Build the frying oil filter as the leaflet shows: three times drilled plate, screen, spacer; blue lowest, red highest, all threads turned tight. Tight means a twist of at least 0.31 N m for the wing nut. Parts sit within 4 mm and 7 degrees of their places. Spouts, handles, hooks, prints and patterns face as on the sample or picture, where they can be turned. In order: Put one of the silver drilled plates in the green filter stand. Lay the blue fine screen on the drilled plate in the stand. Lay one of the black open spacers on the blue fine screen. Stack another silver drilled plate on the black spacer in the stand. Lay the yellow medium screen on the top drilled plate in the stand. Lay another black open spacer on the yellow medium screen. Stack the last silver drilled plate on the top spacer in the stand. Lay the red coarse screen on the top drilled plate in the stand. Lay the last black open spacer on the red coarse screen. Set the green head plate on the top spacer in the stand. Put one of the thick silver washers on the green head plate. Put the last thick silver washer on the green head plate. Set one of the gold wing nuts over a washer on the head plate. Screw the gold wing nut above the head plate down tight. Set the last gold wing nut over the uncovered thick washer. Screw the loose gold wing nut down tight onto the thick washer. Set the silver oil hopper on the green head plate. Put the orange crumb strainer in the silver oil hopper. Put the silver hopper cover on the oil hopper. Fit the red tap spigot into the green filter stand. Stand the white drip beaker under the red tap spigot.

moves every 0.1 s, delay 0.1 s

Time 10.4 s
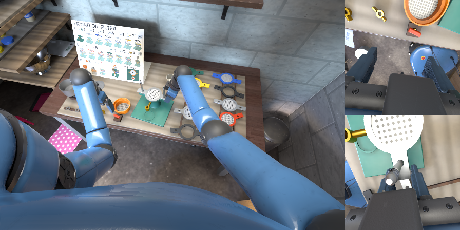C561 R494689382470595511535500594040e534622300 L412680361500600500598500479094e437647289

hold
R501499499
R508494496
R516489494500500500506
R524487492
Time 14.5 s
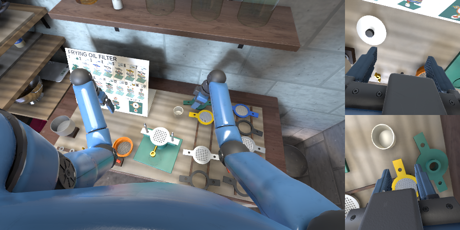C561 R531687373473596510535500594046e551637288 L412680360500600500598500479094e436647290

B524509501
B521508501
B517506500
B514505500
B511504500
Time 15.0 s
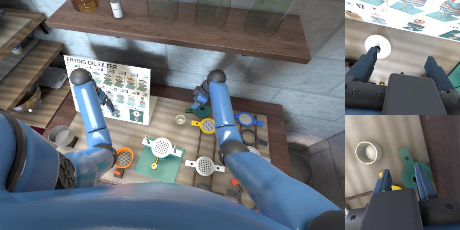C561 R531688372473596510535500594046e551636287 L412681360500600500598500479094e437647289

B508503500
hold
hold
hold
hold
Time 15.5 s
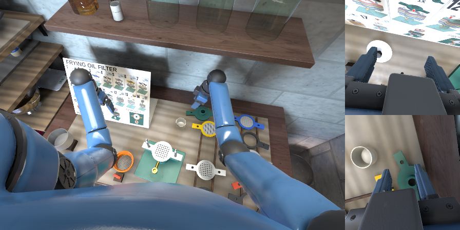C561 R531688372473596510535500594046e551637286 L412680360500600500598500479094e437647289

hold
hold
hold
R510500498
R522500494500500499500
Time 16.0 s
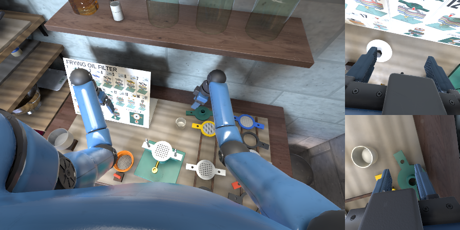C561 R531687372473596510535500594046e552637286 L412680360500600500598500479094e437647289

R535501491
R545502489499500499500
R550502488499501498500
R552501488
R553502487499500498500
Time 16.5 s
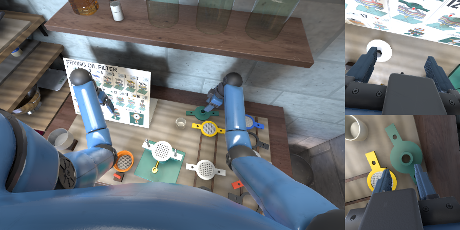C561 R553688367475596510536499593046e560640281 L412680361500600500598500479094e437647289

R553502488499500498500
R553502488499501498500
R553502487499501498500
R553501487499500498500
R553501488499500498500
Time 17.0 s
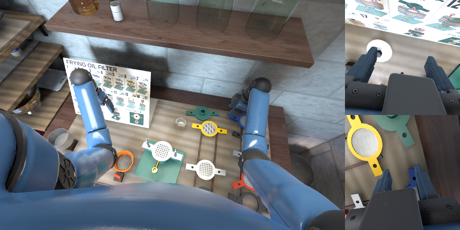C561 R583689359478597509536500593046e571640279 L412680361500600500598500479094e437647289

R554501488499501498500
R553503487499501498500
R552504488500500498500
R552505488500500497500
R547510489499501497500
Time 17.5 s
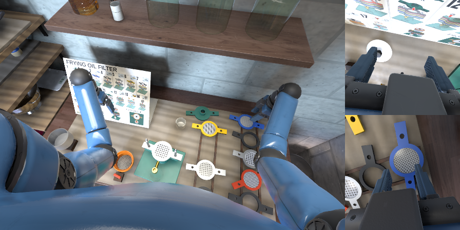C561 R613691352481598508537500593046e583635280 L412680361500600500598500479094e437647289

R539515491
R525517494499500498500
R511516497
R502510499
R500502500
